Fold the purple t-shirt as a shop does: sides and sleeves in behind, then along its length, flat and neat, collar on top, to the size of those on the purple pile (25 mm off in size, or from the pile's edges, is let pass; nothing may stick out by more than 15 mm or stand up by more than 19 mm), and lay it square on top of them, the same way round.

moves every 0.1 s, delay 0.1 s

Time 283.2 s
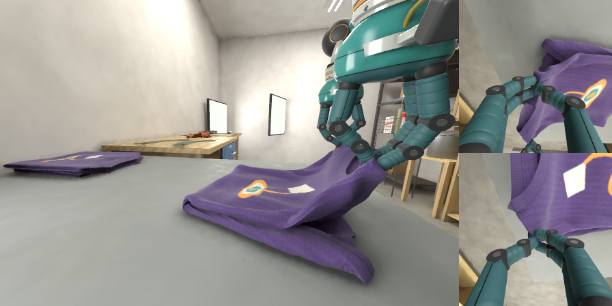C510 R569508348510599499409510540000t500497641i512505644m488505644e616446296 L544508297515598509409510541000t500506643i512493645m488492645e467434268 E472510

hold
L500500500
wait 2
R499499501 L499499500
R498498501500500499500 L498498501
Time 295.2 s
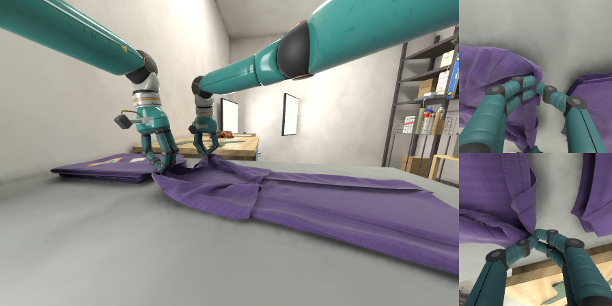C510 R477525398499595530408487537000t500494642i512507645m488507645e534466331 L455525346513599503409511540001t500509643i512491645m488491645e425460274 E472510

Rt500494502i500505501m500504501 Lt500503501i500497501m500497501
Rt500499500i500501500 Lm500499500
Rt500499500i500502500m500503500 Lt500503500i500497500m500497500
Ri500502500
hold
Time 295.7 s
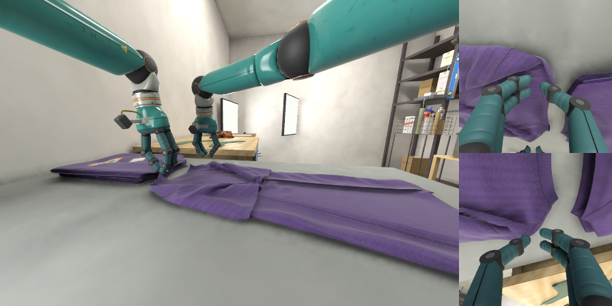C510 R477525398499595530408487537014t500484646i512515646m488515647e534466331 L455525346513599503409511540013t500516646i512485647m488486647e425460274 E472510

hold
Rt500496500i500504500m500503500 Lt500503500i500497500m500497500
Rm500503500 Li500497500m500497500
hold
hold
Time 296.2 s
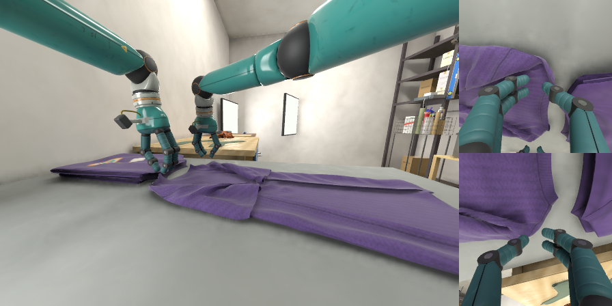C510 R477525398499595530408487537022t500480646i512519647m488519647e534466331 L455525346513599503409511540021t500520646i512481647m488482647e425460274 E472510

Rt500497500i500503500m500504500 Lt500503500i500497500m500497500
Ri500503500 Lt500504500i500497500m500497500
Li500497500
Rm500501500
hold
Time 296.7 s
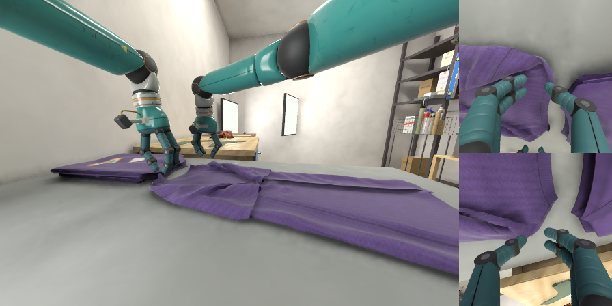C510 R477525398499595530408487537030t500476646i512523647m488523647e534466331 L455525346513599503409511540029t500524646i512478647m488478647e425460274 E472510

hold
R500499500t500497500i500503500m500502500 L500499500t500502500i500498500m500497500
R500497500t500496500m500503500 L500498500t500503500i500496500m500496500
R501494500t500495500i500505500m500505500 L500495500t500504500i500496500m500495500
R501492499t500497500i500503500m500503500 L501493500
R501489499499500499500t500496500i500504500m500505500 L501490499499500501500t500504500i500496500m500496500
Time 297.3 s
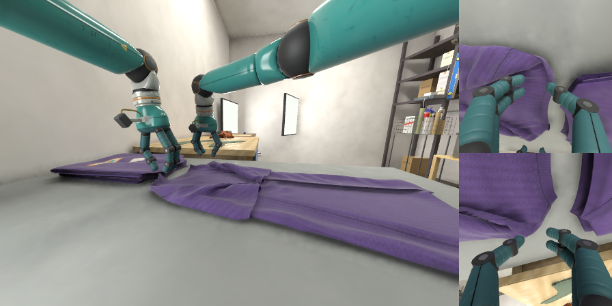C510 R477524398499595530408487537036t500473646i512526647m488525647e534465331 L455524346513599503409511540036t500527646i512474647m488474647e425460274 E472510

R502486499i500503500 L501488498
R502483498499500499500t500496500i500505500m500505500 L502485498t500505500i500495500m500495500
R503482497498500499500i500503500m500503500 L503483498499500500500t500503500i500497500m500497500
R505481495497500499500t500495500i500505500m500505500 L504482497t500505500i500495500m500495500
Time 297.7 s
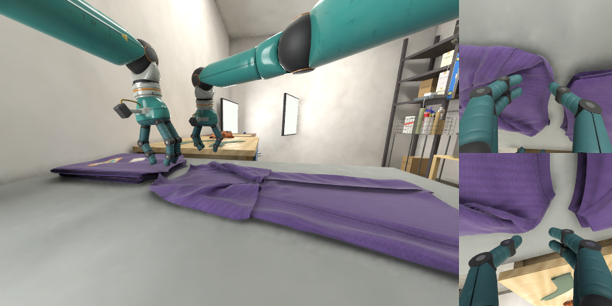C510 R478518397500596529408488537044t500469646i512530647m488530647e534463331 L456519345512599502409510540044t500531646i512470647m488470647e426457273 E472510

R506481495496500500500t500497500i500503500m500503500e503487499 L505482496498500501500t500503500i500497500
R507480494496500500500t500495500i500505500m500505500 L505481495498499502500t500505500i500495500m500495500
R508480494495500500500m500503500 L506481495498499501500t500503500
R508480493495499501500t500495500i500505500m500505500 L506481494498500501500t500505500i500494500m500495500
